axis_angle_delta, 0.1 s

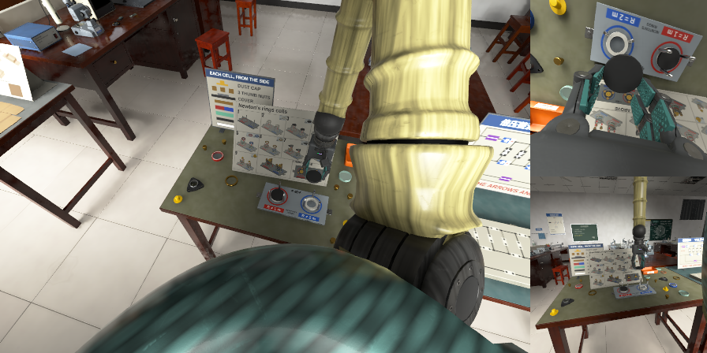R 412 -516 153, 0 0 -100, 83 55 0, 54. Base. Head -38 54. Camera 108 -46 833, 47 -36 -81, -62 -79 0

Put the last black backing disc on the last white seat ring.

position: -2.6 1.4 -3.8; rotation: 0.05 0.00 1.00 1.9; gripper: 4.6
base: 0.0 0.0 0.0
